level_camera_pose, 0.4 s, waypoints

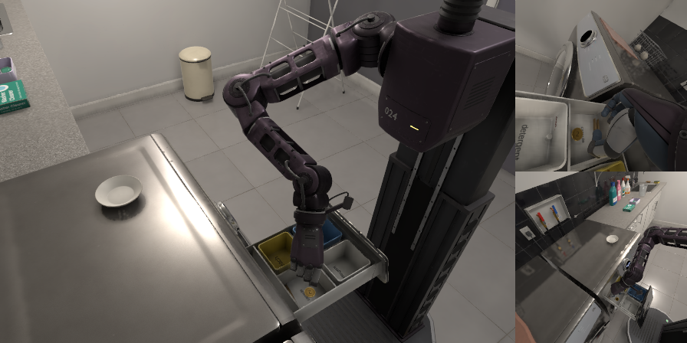R 111 688 458, 0 100 -4, -10 -4 -99, 14, tips 14 20 91, 14 57 91, 6 37 62, -8 34 55, -18 33 50. Camera 758, 0 66 75, 100 0 0
R528672364500600496490496401014t500500500i500500500m500500500r500500500l500500500

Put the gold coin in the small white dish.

R528683364500600496489496401016t500499500i499501500m500500501r500500501
